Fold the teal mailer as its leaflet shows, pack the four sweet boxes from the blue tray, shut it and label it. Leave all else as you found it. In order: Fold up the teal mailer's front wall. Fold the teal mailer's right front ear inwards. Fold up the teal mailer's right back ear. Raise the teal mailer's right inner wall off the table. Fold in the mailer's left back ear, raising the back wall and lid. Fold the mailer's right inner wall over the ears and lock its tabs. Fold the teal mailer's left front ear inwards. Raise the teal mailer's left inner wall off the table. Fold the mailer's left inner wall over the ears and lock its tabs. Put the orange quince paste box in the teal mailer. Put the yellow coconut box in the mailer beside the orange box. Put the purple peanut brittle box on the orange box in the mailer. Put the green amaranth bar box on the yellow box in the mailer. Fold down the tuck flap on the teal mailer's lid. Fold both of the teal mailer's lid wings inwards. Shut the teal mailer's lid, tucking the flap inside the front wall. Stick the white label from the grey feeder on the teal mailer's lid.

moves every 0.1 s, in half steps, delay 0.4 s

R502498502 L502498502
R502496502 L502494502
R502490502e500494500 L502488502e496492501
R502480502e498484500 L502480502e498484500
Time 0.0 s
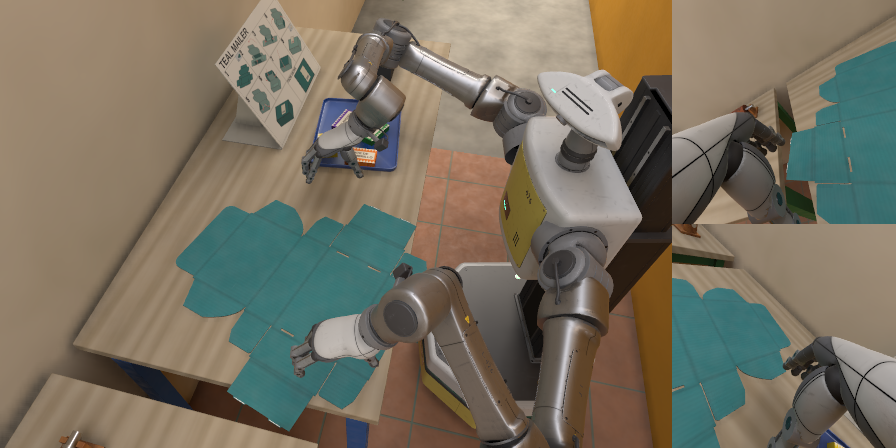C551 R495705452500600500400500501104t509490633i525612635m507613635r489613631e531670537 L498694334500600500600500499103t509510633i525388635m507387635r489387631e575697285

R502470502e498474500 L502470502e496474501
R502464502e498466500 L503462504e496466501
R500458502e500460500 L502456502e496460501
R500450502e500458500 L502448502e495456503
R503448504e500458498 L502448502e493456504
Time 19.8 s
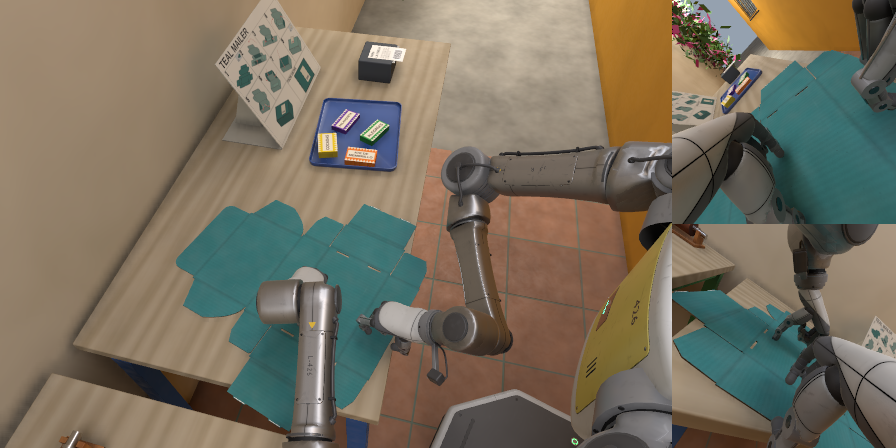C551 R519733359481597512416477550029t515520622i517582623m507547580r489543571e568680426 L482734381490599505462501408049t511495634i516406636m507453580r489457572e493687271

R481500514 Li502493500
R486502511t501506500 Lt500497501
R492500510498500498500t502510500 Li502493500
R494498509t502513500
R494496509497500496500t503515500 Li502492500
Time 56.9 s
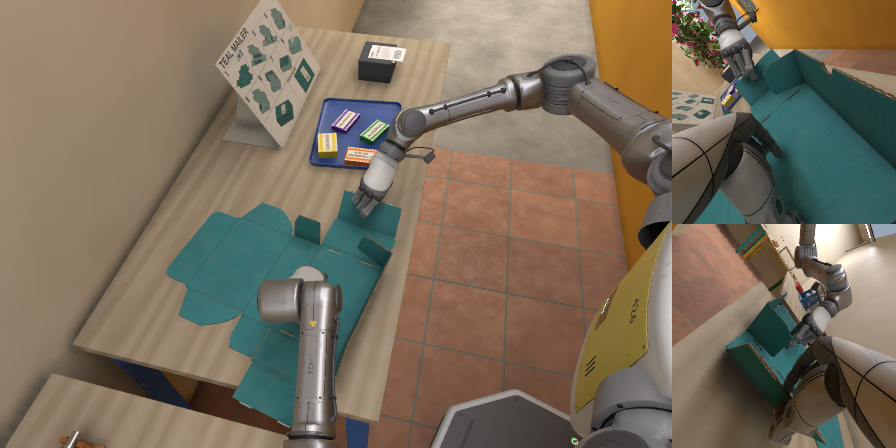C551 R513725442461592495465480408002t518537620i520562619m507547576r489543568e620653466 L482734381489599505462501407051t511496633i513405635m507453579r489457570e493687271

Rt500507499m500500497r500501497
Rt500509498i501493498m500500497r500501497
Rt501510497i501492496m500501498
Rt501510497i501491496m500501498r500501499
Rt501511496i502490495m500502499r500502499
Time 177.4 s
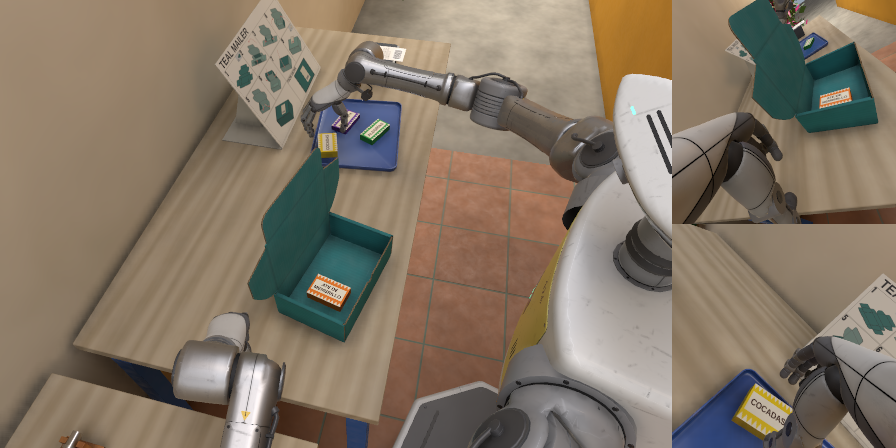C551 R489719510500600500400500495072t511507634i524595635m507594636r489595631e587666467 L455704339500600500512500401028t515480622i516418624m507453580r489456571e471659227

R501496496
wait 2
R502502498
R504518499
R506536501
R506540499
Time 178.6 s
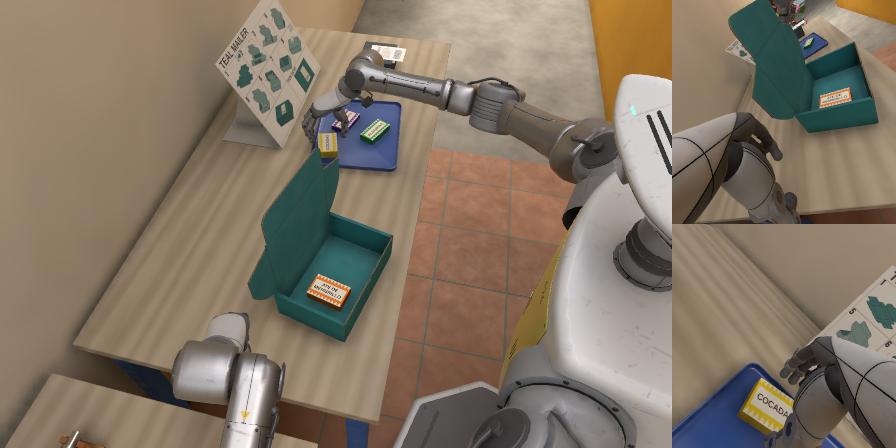C551 R489725510500600500400500494072t511507634i524595635m507594636r489595631e587668466 L455704339500600500512500401028t515480622i516418624m507453580r489456571e471659227

R512506500
R510510500
R506508499
hold
hold
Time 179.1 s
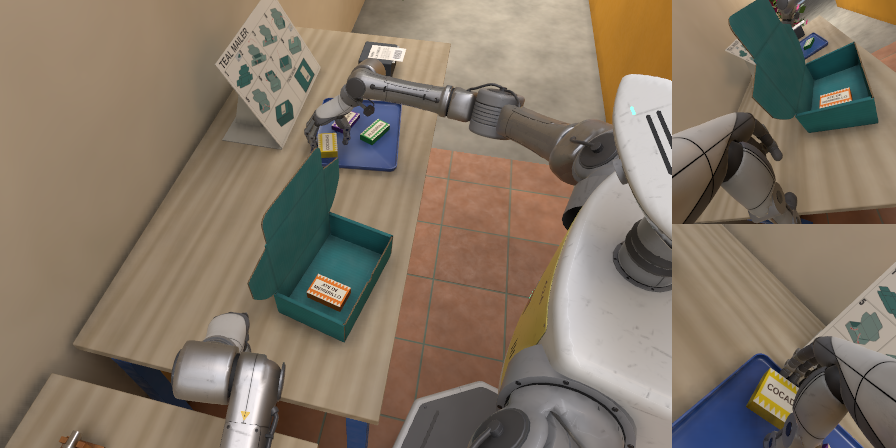C551 R491730510500600500400500494072t511507634i524595635m507594636r489595631e587671465 L455704339500600500512500401028t515480622i516418624m507453580r489456571e471659227

Rt501504500i500496500m500496499r500496500
Rt501506500i500494500m500495499r500495500
Ri500494500m500495500r500495500
Rt501505500i500494500m500495500r500495500
Rt501504500i500495500m500495500r500495500
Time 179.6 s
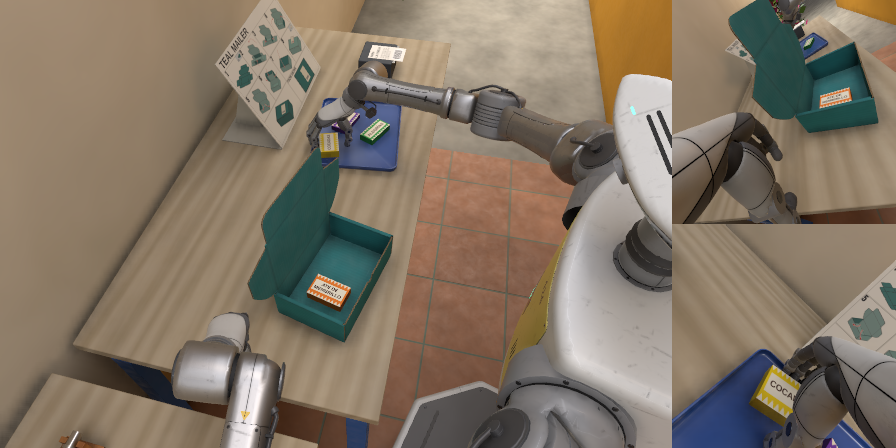C551 R492732511500600500400500495072t511507634i524595635m507595636r489595631e588672464 L455704339500600500512500401028t515480622i516418624m507453580r489456571e471659227

Rt501504500i500495500m500495500r500495500
Rt501504500i500495500m500495500r500495500
Rt500499500i500495500m500496500r500495500
Rt500502500i501500500m500501500r500495500
Rt500508500i500499500m500501500r500499500
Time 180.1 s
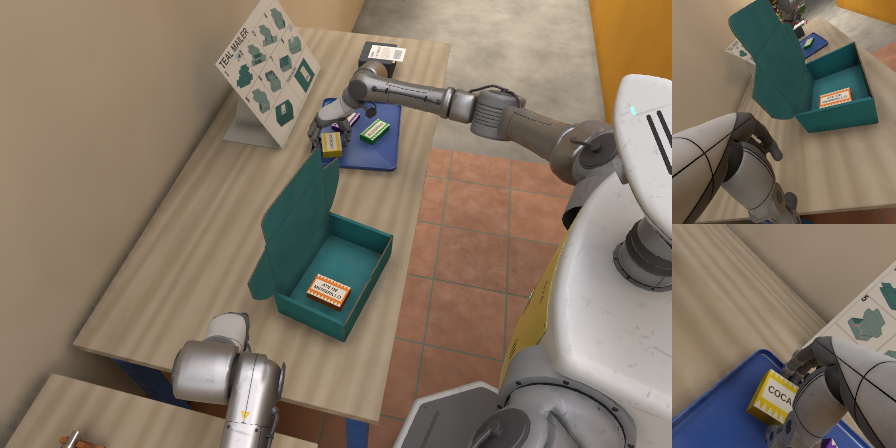C551 R492732511500600500400500494055t513515634i524586635m507586635r489587631e588672464 L455704339500600500512500401028t515480622i516418624m507453580r489456571e471659227

Rt501514499i500497500m500499500
Rt501512499i499495500r500498499
Rt501512499i499492499m500495499
Rt500511499
Rt500511499i500492499
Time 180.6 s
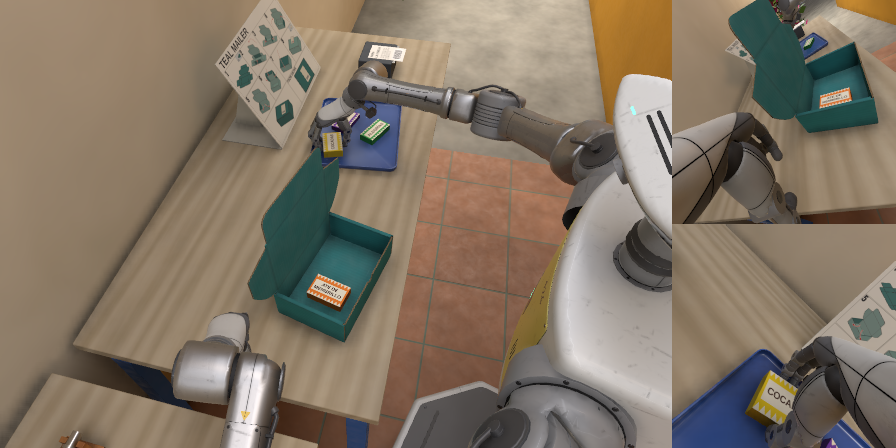C551 R492732511500600500400500494052t513516634i525583635m507585635r489584632e588672464 L455704339500600500512500401028t515480622i516418624m507453580r489456571e471659227

Rt500512499i500493499
Rt500512498
R502480498t500512498
R502448498t500512498
R505418495t500512499m500497500r500498500
R508400490500498500500t500512499
R523406475498494500500t500512499
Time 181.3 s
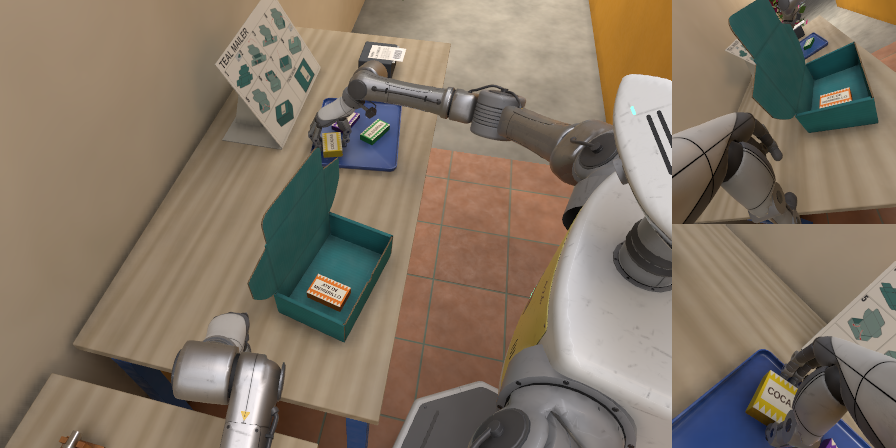C551 R492732510500600500400500495050t513517634i525582635m507583635r488584631e588672464 L455704339500600500512500401028t515480622i516418624m507453580r489456571e471659227

R543426450498486500500t500512498e559470518
R557450431500480500500t500512498
R567472421500476500500t500512498
R570488416498474498500t500512498
R568494416496474499500t500512499
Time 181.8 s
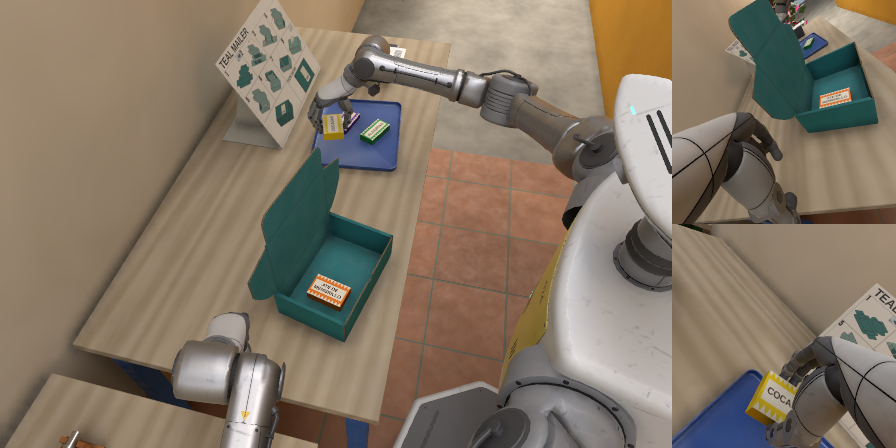C551 R494712508500600500400500493050t513516634i525582635m507583635r488584631e595664469 L455704339500600500512500401028t515480622i516418624m507453580r489456571e471659227

R570496416496474499500t500512499
R572496415498474498500t500512499
R567494412498474500500t500512498
R560494408498474500500t500512498
R545494403498472498500t500512498
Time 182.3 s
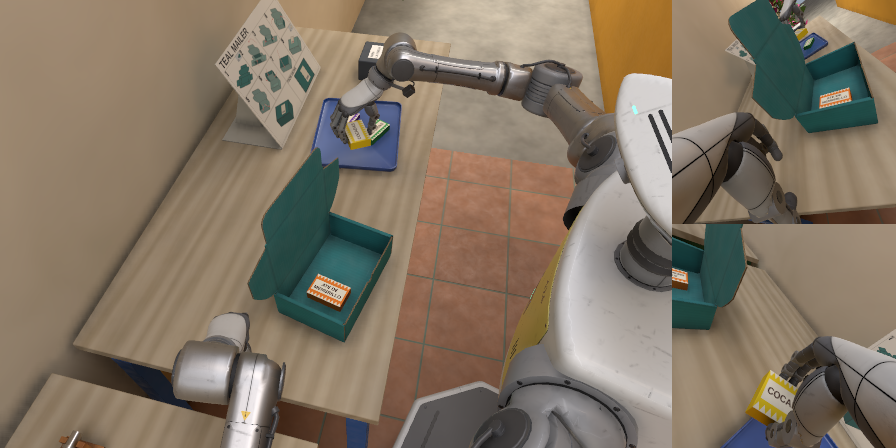C551 R511705487500600501404500471050t513517634i525582635m507583635r488584631e618660470 L456704339500600500512500401028t515480622i516418624m507453580r489456571e471659227

R523494397498470498500t500512499
R496492395498470498500t500512499
R472492397498470498500t499512499
R457492401498470500500t499512498
R449492402498472500500t499512498
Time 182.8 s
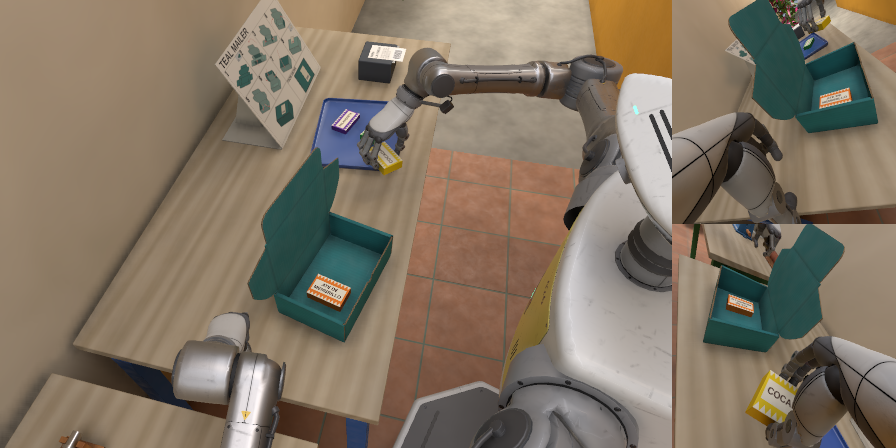C551 R527704463500600501414500449050t513516634i525582635m507583635r488584631e634655469 L456703339500600500512500401028t515480622i516418624m507453580r489456571e471659227

R447490405498474500500t499512498
R447490405498474500500t499512499
R448498407500474500500t499512499
R448508409500474500500t499512499
R455530422498478502500t499512498
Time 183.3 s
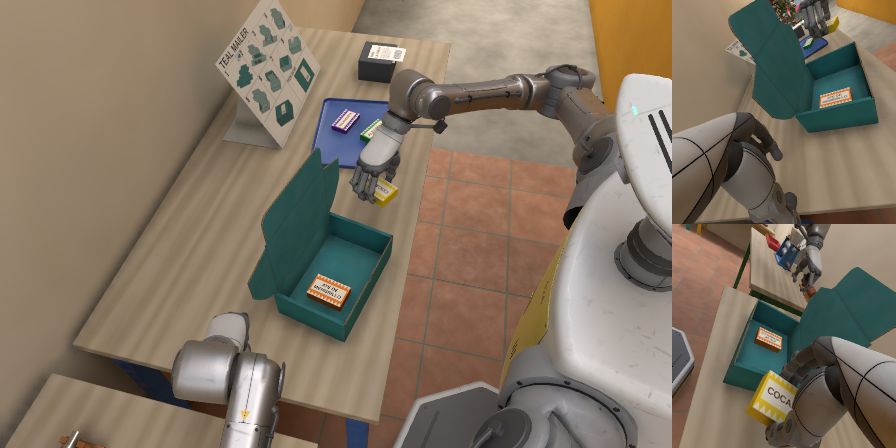C551 R519702436500600501431501427050t513516634i525582635m507583635r488584631e620662469 L455704339500600500512500401028t515480622i516418624m507453580r489456571e471659227

R467562439498484502500t499512498
R482582463498490500500t499512498
R495586485t499512498
R502580498t499512499
R504566501500500502500t499512499
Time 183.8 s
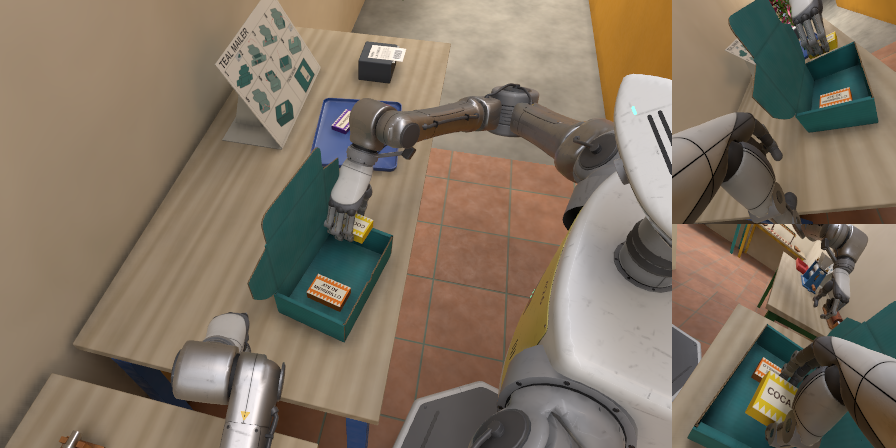C551 R504707410500600500452501412050t513516634i525582635m507583635r488584631e592675464 L455704339500600500512500401028t515480622i516418624m507453580r489456571e471659227

R504552501t499512499
R502538500t499512498
R502524500t499512498
Rt499512498
Rt499512498
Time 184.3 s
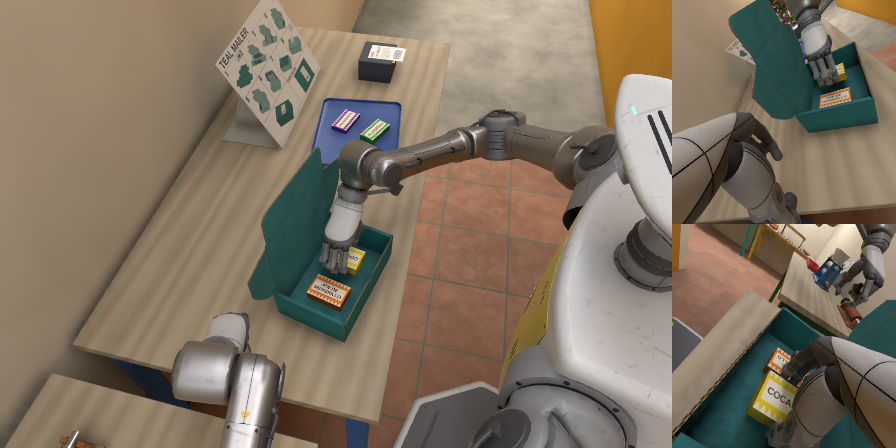C551 R502726407501600500455500411051t513516634i525582635m507583635r488584631e592683459 L455704339500600500512500401028t515480622i516418624m507453580r489456571e471659227

R502498500t499512498
Rt499512499
Rt499512499
Rt499512499
R502498502t499512498
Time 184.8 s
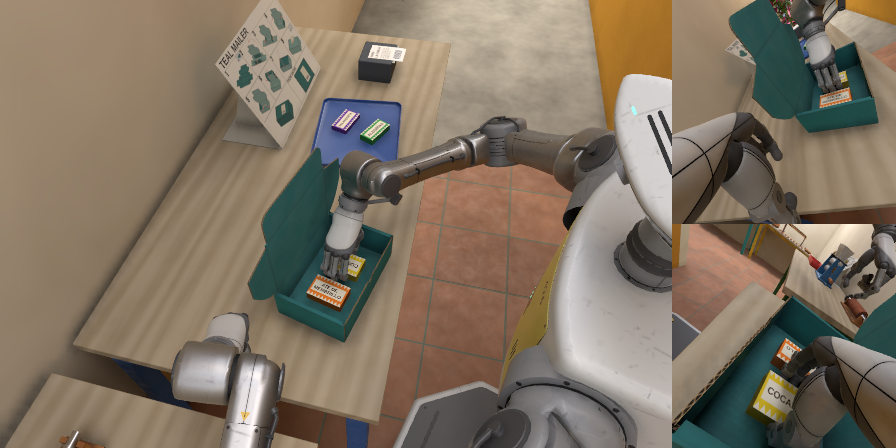C551 R502732407500600500455500411050t513516634i525582635m507583635r488584631e593685457 L455704339500600500512500401028t515480622i516418624m507453580r489456571e471659227

Rt499512498
Rt499512498
Rt498512498
Rt498512499
Rt499509499i500495499
Rt500503500i500498500m500499500r500499500
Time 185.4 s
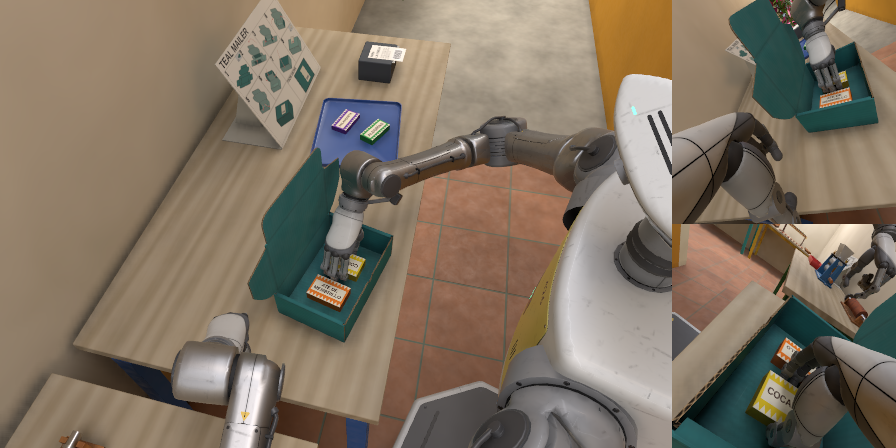C551 R502732407500600500455500411050t513516634i525582635m507583635r488584631e593685457 L455704339500600500512500401028t515480622i516418624m507453580r489456571e471659227

Rt500500499i500501500m500501500r500501500
Rt500499500
Ri500501500m500501500r500501500
Rt500499500i500501500m500501500r500502500
Rt500498500i500503500m500503500r500504500
Rt499494500i500507500m500507500r500507500
Ri500508500m500510500r500507500
Ri500506500m500509500r500505500
Rt500499500m500507499
hold
R502494500m499502500
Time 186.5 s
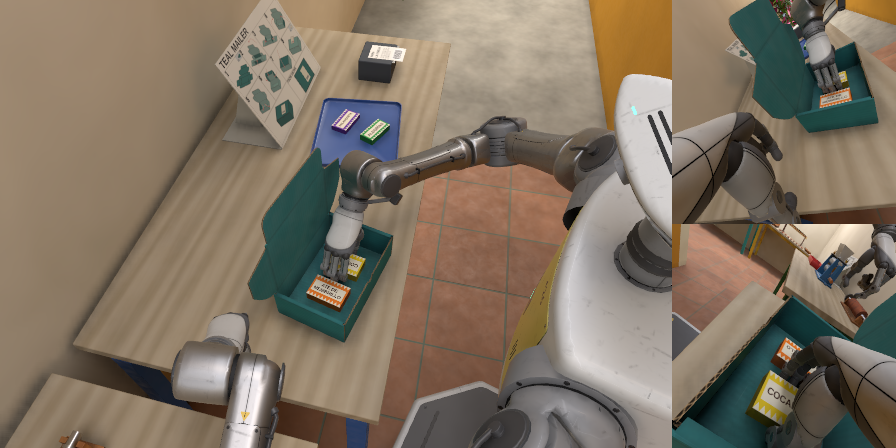C551 R502732407500600500455500411062t512510634i525589635m507589635r488590631e593685457 L455704339500600500512500401028t515480622i516418624m507453580r489456571e471659227

R502462500
R502428500m500499500
R505406503500502500500m500497500
R509402512500506500500t500501500m500499500
R521414534500514500500t500502500i500499500
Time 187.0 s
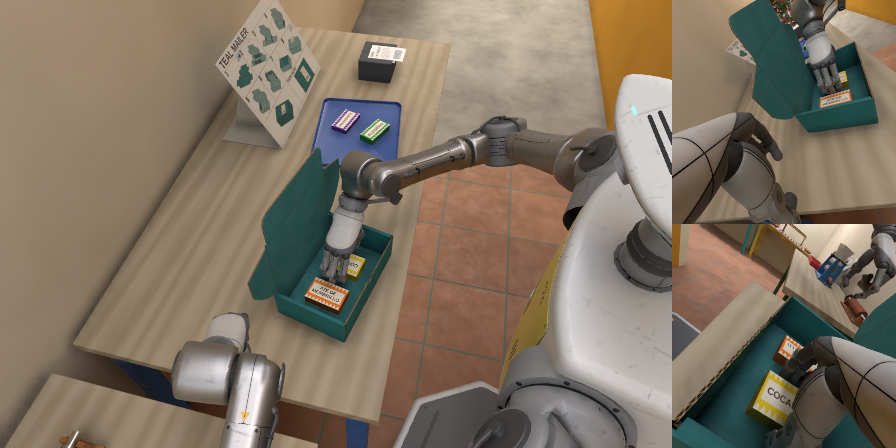C551 R502732407500600500455500411070t512508634i525593635m507596635r488593631e593685458 L455704339500600500512500401028t515480622i516418624m507453580r489456571e471659227

R534434556500524500500t500501500i499500500m500498500
R545460570498532500500
R549482578498534498500
R549494580500534498500
R547498580500536500500i501500500e582478503
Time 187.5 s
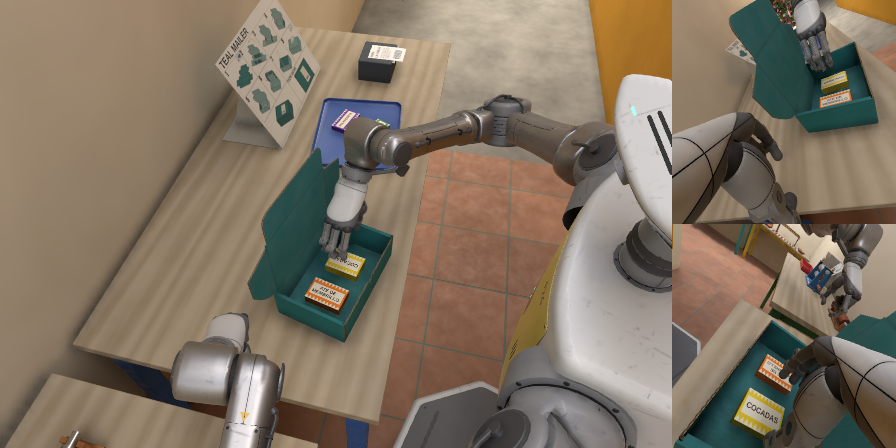C551 R504709410500600501450501413069t512509634i525593635m506595635r488593631e595674464 L455704339500600500511500401028t515480622i516418624m507453580r489456571e471659227

R547500578500536500500
R549500576502534500500
R547498578502534500500
R541500579502534500500
R534500583500534500500
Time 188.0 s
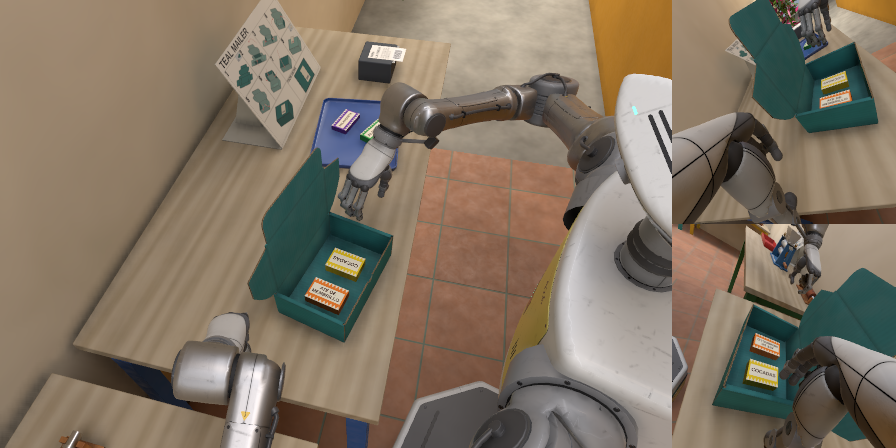C551 R517704431500600500425499433067t512509634i524593635m506593635r488593631e618665469 L455704339500600500512500401028t515480622i516418624m507453580r489456571e471659227

R524500587500534500500
R509500592502534500500
R495502595502534498500
R481502596502534500500
R469500594502532500500
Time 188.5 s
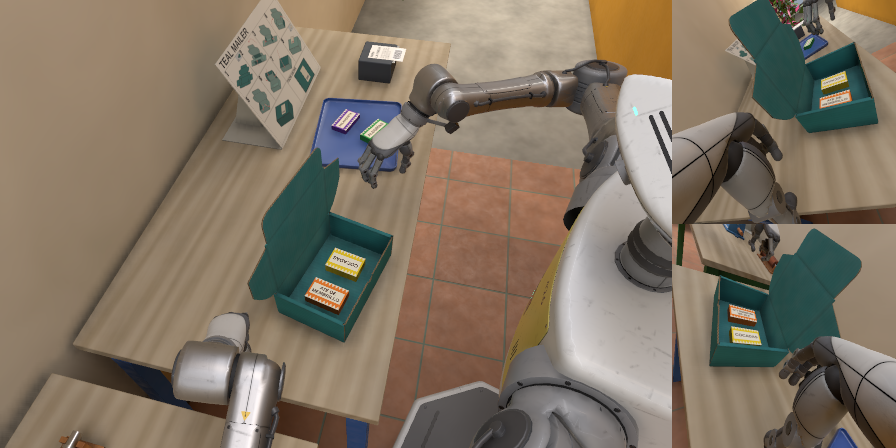C551 R528704453499600499408499461067t512509634i525593635m506593635r488593631e638657467 L456704339500600500512500401028t515480622i516418624m507453580r489456571e471659227

R462500594502530500500
R460502592502528500500
R458502593502528502500
R458500593502528502500
R460500592502528500500
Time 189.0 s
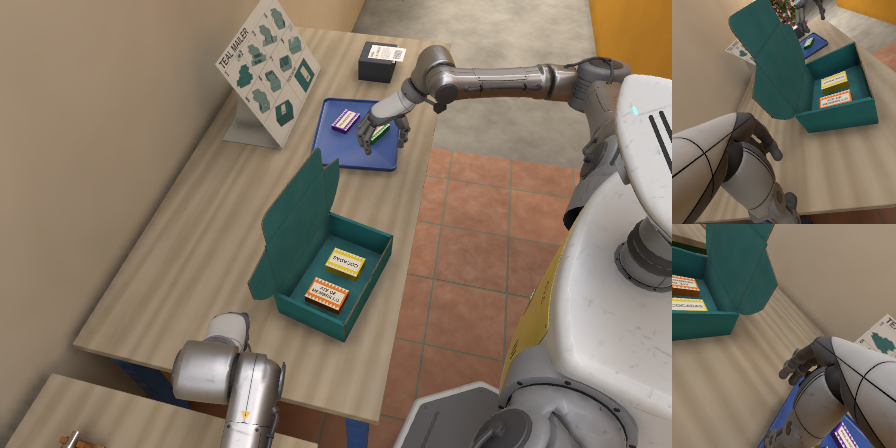C551 R525704480500600499400500492067t512509634i525593635m506593635r488593631e636657468 L455704339500600500512500401028t515480622i516418624m507453580r489456571e471659227

R460500592504528499500
R458500591504528499500
R458502591504528501500
R459506588504528501500
R462512582504526499500
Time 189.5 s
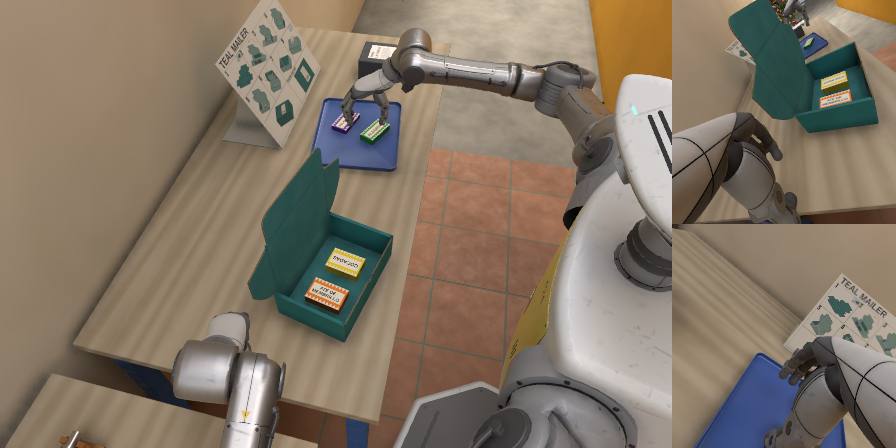C551 R515705506500600498402500519067t512509634i525593635m506593635r488593631e621661470 L455704339500600500512500401028t515480622i516418624m507453580r489456571e471659227

R468528562504520499500
R478542541504514501500
R490546519
R496540503502502500500
R497524495
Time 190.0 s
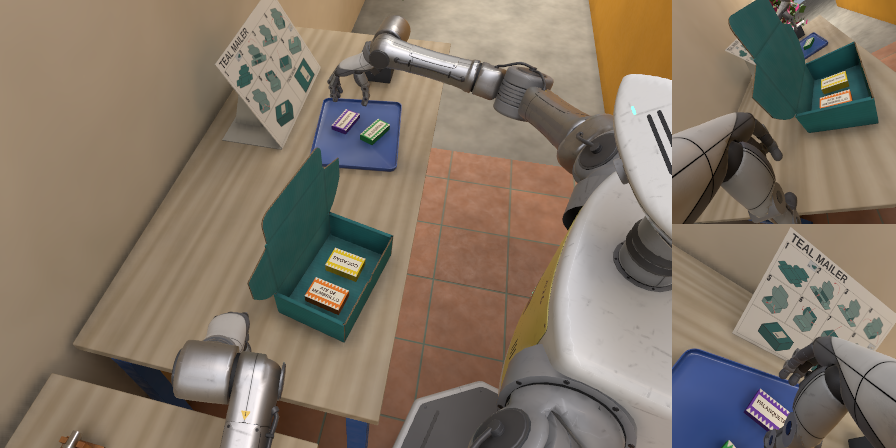C551 R504708532500600499410501544067t512509634i525593635m506593635r488594631e598662470 L455704339500600500512500401028t515480622i516418624m507453580r489456571e471659227

hold
R499498496
hold
hold
hold
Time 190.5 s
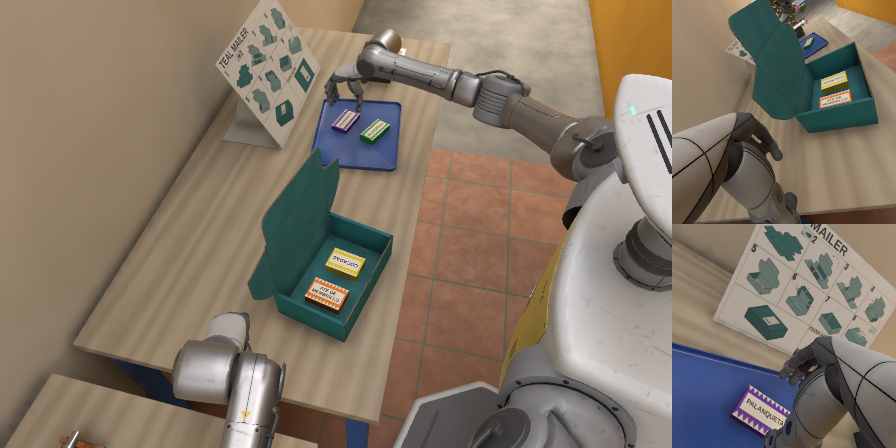C551 R502719538500600499414500550067t512509634i525593635m506593635r488594631e589665467 L456704339500600500512500401028t515480622i516418624m507453580r489456571e471659227

R499496496
hold
R501496496
hold
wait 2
R502522500
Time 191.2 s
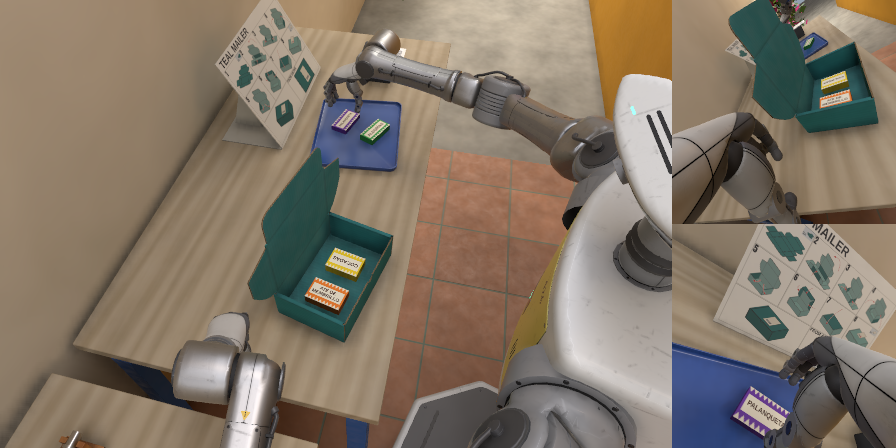C551 R501718538500600500413500550067t512509634i525593635m506593635r488594631e589665467 L455704339500600500512500401028t515480622i516418624m507453580r489456571e471659227

R500546500
R500552500
R500542500
R502532500
R502522498
hold
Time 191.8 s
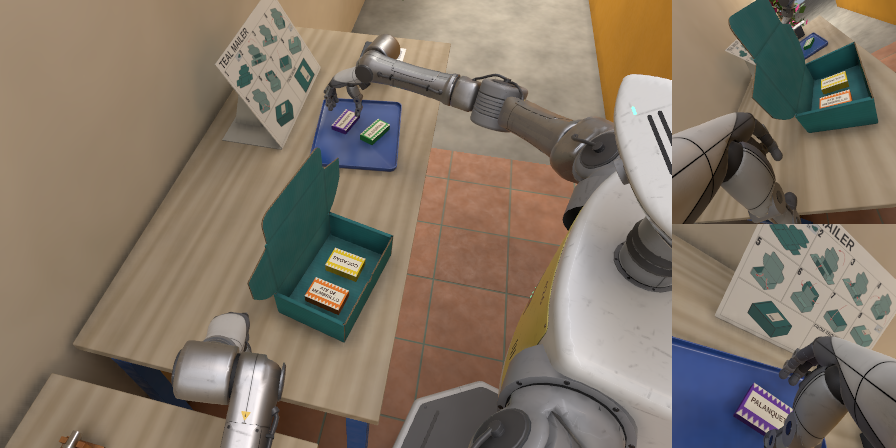C551 R501724538500600500413500550067t512509634i525593635m506593635r488594631e587667466 L456704339500600500512500401028t515480622i516418624m507453580r489456571e471659227

R504500497
hold
Rt500502500i500498500m500498500r500498500
Rt501505500i500495500m500495500r500495500
hold
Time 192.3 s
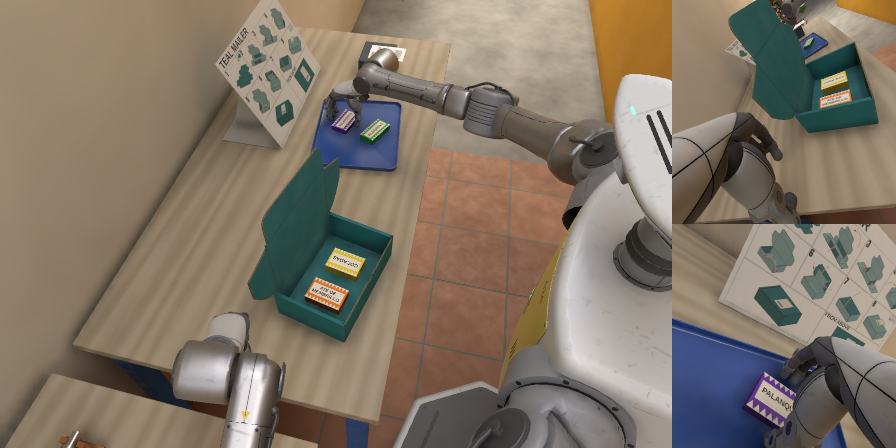C551 R501732538500600500413500550067t512509634i525593635m506593635r488594631e584670464 L455704339500600500512500401028t515480622i516418624m507453580r489456571e471659227

Rt501505500i500495500m500495500r500495500
Rt501504500i500495500m500495500r500495500
Rt501504500i500495500m500495500r500495500
Rt501504500i500495500m500495500r500495500
Ri500495500m500495500r500495500
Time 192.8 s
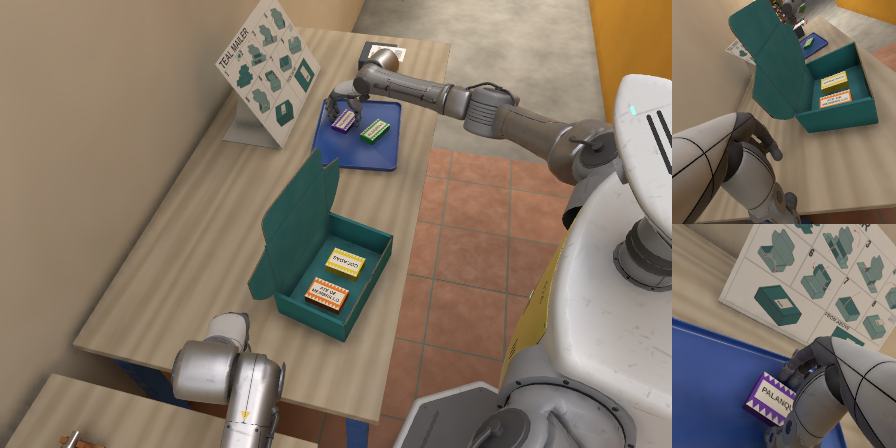C551 R501732538500600500413500550060t512513634i525589635m506589635r488589631e584670464 L455704339500600500512500401028t515480622i516418624m507453580r489456571e471659227

Rt501504500i500495500m500495500r500495500
Rt500501500i500499500m501500500r500495500
Rt500506500i499498500
Rt501511498i499496499m500500499r500499500
Rt501513498i499495499m500498499r500498500
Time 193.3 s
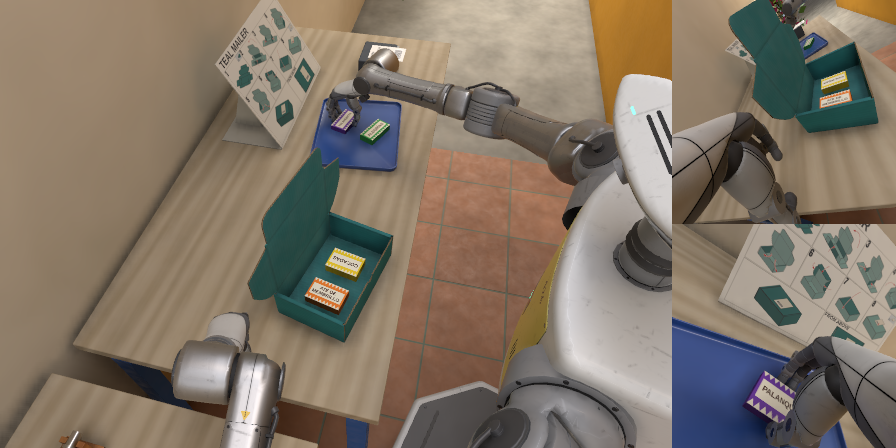C551 R501732538500600500413500550048t513518634i525582636m506582635r488582631e584670464 L455704339500600500512500401028t515480622i516418624m507453580r489456571e471659227

Rt501513498i500493498m500496499r500498499
Rt501512499i500492499
Rt500512499
Rt500512498r500498500
R502492498t500512498i499493499
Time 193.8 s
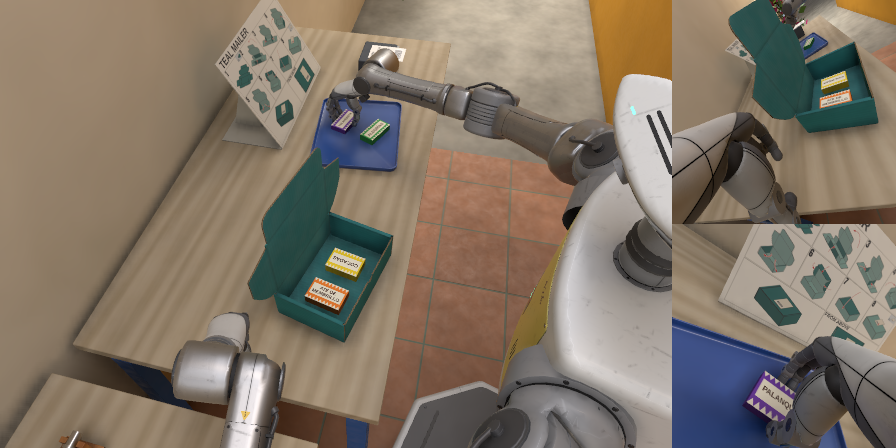C551 R501732538500600500413500550046t513519634i525581636m507582635r488580632e584670464 L455704339500600500512500401028t515480622i516418624m507453580r489456571e471659227

R502466498t500512498
R502434498t500512498
R504410491t500512498
R508402482500496500500t500512498
R518416457500488500500t500512498
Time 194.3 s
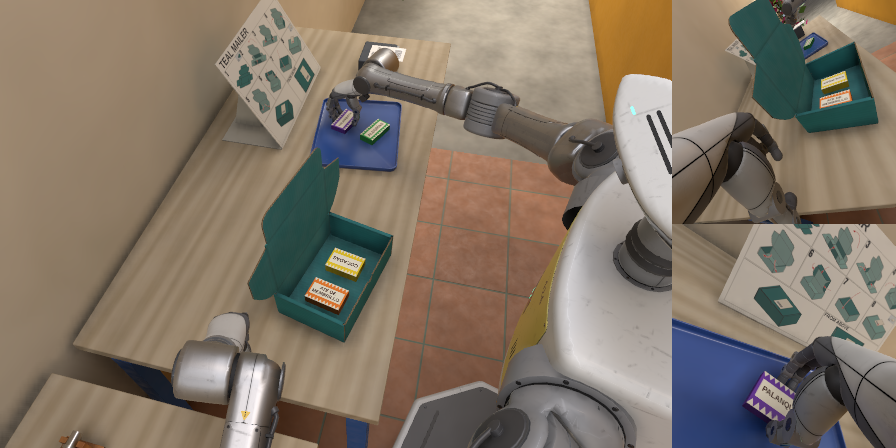C551 R501731538500600500413500550046t513519634i525580636m507581635r488580632e584670464 L455704339500600500512500401028t515480622i516418624m507453580r489456571e471659227

R529436433498480500500t500512498
R537460415498474500500t500512498e584490511
R542480405498472500500t500512498
R543492401498470500500t500512498
R541494402498470500500t500512498m499497500
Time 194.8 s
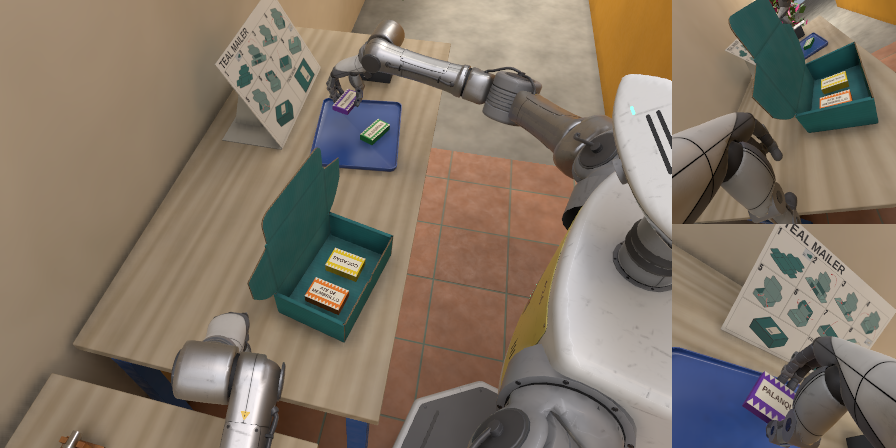C551 R503709532500600501411500545046t513519634i525580635m507581635r488580632e595664469 L455704339500600500512500401028t515480622i516418624m507453580r489456571e471659227

R540496400496470499500t500512498
R541496402496472499500t500512498
R541496402498472500500t500512498
R543496401498470500500t500512498
R543496401498470498500t500512498
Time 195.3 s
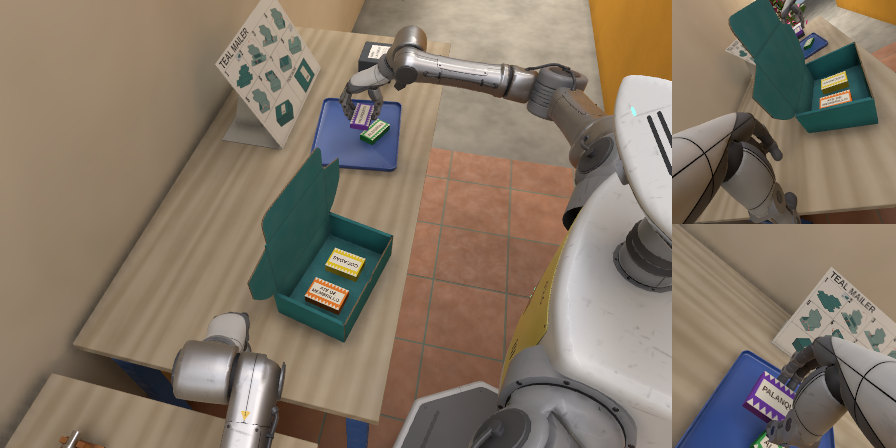C551 R514705507500600502402499520046t513519634i525580635m506581635r488580632e619662470 L455704339500600500512500401028t515480622i516418624m507453580r489456571e471659227

R540498400496470499500t500512498
R534496399496470499500t499512498
R528496398498470498500t499512498
R511496398498468500500t499512498
R496496395498466500500t499512498
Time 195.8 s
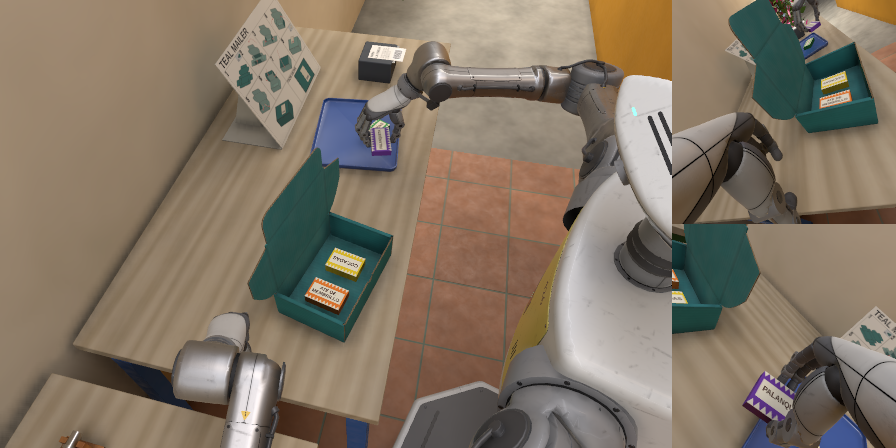C551 R525704480500600501400500493046t513519634i525580635m506581635r488580632e635658468 L456704339500600500512500401028t515480622i516418624m507453580r489456571e471659227

R479494398498468498500t499512498
R465494401498470498500t499512498
R456494405498470500500t499512498
R452494406498470500500t499512498
R450492406498470500500t499512498
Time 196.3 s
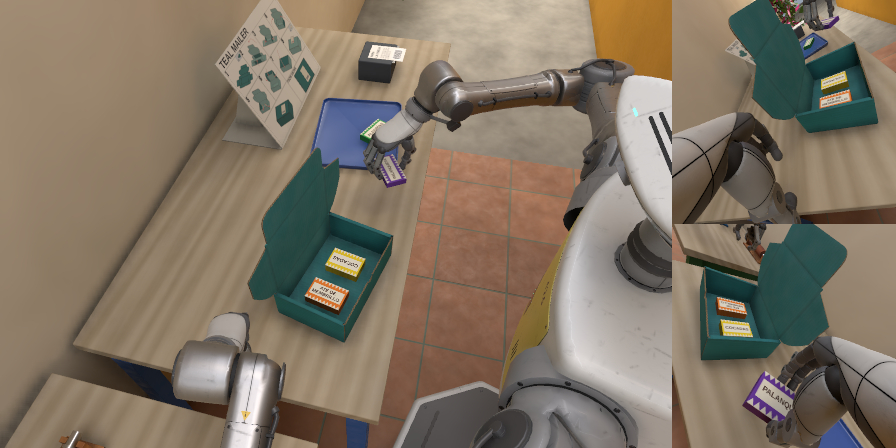C551 R528703453500600501407500464046t513519634i525580635m506581635r488580632e639656467 L456704339500600500512500401028t515480622i516418624m507453580r489456571e471659227

R450492408498470500500t499512498
R450492408498472500500t499512498
R450492408500472502500t498512498
R450492408500470502500t498512498
R451494410498472500500t498512498
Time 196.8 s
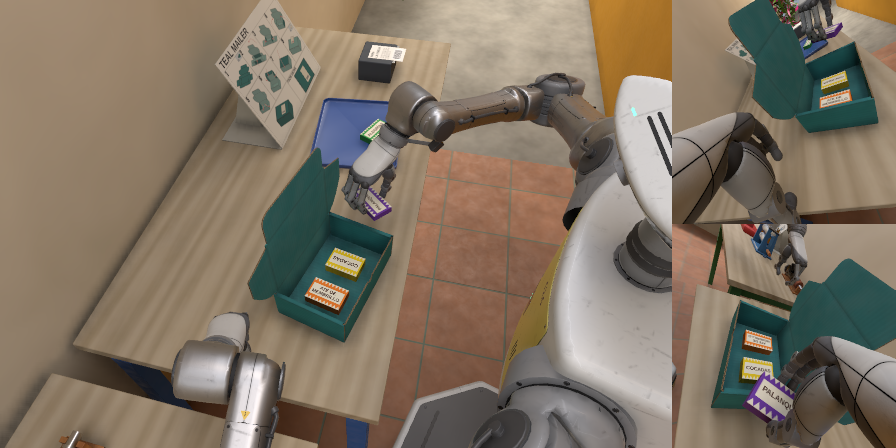C551 R515702427500600500420501439046t513519634i525580635m506581635r488580632e619666469 L455704339500600500512500401028t515480622i516418624m507453580r489456571e471659227

R451500410498472500500t498512498i500494499
R453508412498472502500t498512498e404526459
R459532423500476502500t498512498
R469556439500480500500t498512498
R482572465t498512498m501497499
